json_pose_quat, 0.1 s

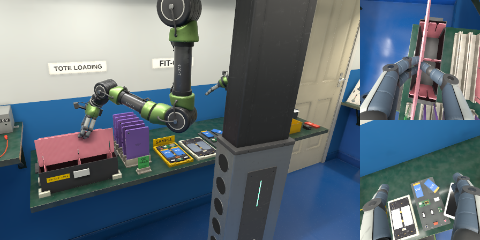R 556 -243 1118, 65 -4 -76, -13 -99 -5, 126, tips 0 -75 146, 12 74 147, -12 74 147. L 332 561 1054, -19 45 -87, 98 17 -13, 0, tips 0 7 144, 12 -7 146, -12 -6 146. Base. Camera -760 558 1542, 86 -36 -37, -37 -93 3
{"right": {"position": [0.556, -0.243, 1.118], "rotation": [0.004, -0.935, 0.069, -0.347], "gripper": 0.126, "thumb": [0.000, -0.075, 0.146], "index": [0.012, 0.074, 0.147], "middle": [-0.012, 0.074, 0.147]}, "left": {"position": [0.332, 0.561, 1.054], "rotation": [0.227, -0.635, -0.730, -0.110], "gripper": 0.000, "thumb": [0.000, 0.007, 0.144], "index": [0.012, -0.007, 0.146], "middle": [-0.012, -0.006, 0.146]}, "base": [0.000, 0.000, 0.000]}

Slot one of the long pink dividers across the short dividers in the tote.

{"left": {"position": [0.332, 0.561, 1.041], "thumb": [0.000, -0.019, 0.128], "index": [0.012, 0.017, 0.132], "middle": [-0.012, 0.017, 0.132]}}
